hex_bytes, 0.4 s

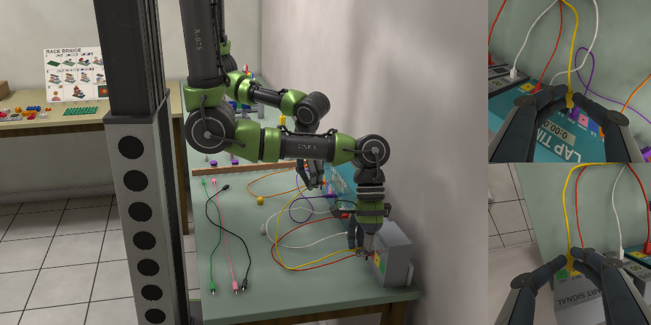R 257 625 814, -5 98 19, -9 -20 98, 5, tips 0 -12 145, 12 9 147, -12 11 147. L 185 614 1104, 18 96 -23, -45 29 85, 6, tips 0 12 145, 12 -11 146, -12 -11 147. Base. Camera 1508, -1 44 90, 100 2 0

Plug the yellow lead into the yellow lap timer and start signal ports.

7B17E499A80281D6E6FFF80080E7F98007F37FA8007F27F37F67DD8187FA81D89FFFF800800800800800800800800800800800800
